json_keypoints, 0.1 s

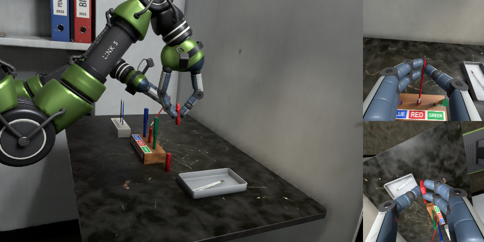R 548 -124 1000, 0 0 -100, -98 20 0, 0, tips 0 -10 145, 12 9 147, -12 5 145. L 611 194 944, 85 8 -53, 8 -100 -2, 1, tips 0 9 145, 12 -8 146, -12 -9 146. Base. Camera 347 -709 1161, 33 90 -29, 94 -31 9
{"right": {"points": [547.8, -123.9, 1120.2, 557.9, -126.2, 1000.2, 538.4, -122.1, 1000.2], "thumb": [0.0, -9.9, 145.2], "index": [11.5, 9.2, 146.8], "middle": [-11.5, 5.0, 145.2]}, "left": {"points": [509.5, 185.1, 1007.6, 611.9, 183.9, 944.2, 610.4, 204.4, 944.7], "thumb": [0.0, 8.9, 144.8], "index": [11.5, -8.4, 146.2], "middle": [-11.5, -9.0, 146.3]}, "base": [0.0, 0.0, 0.000]}

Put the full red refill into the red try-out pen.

{"right": {"points": [548.0, -124.0, 1120.1, 558.2, -126.4, 1000.1, 538.6, -122.3, 1000.1], "thumb": [0.0, -7.5, 144.1], "index": [11.5, 3.8, 144.9], "middle": [-11.5, 5.1, 145.1]}, "left": {"points": [510.0, 184.6, 1002.9, 612.3, 183.6, 939.4, 610.8, 203.5, 939.8], "thumb": [0.0, 6.4, 144.0], "index": [11.5, -6.0, 145.6], "middle": [-11.5, -6.8, 145.3]}, "base": [0.0, -0.2, 0.000]}
